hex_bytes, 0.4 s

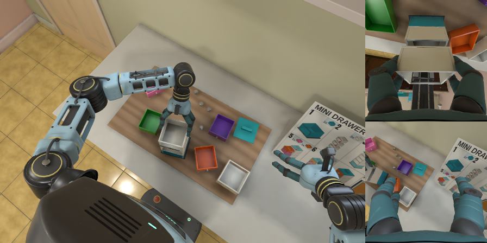R 336 665 141, 0 77 64, 100 0 0, 112, tips 19 -66 131, 19 66 131, -19 66 131, -19 -66 131. L -28 839 305, -13 85 -51, 96 0 -26, 90, tips 18 53 132, 19 -53 132, -19 -53 132, -19 52 133. Base. Camera 1855, 0 93 36, 100 0 0

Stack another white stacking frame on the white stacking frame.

8008008008008008000008008008008008008008008008008008008008688068AF801851801551800800800800800800800800800800800800800800800
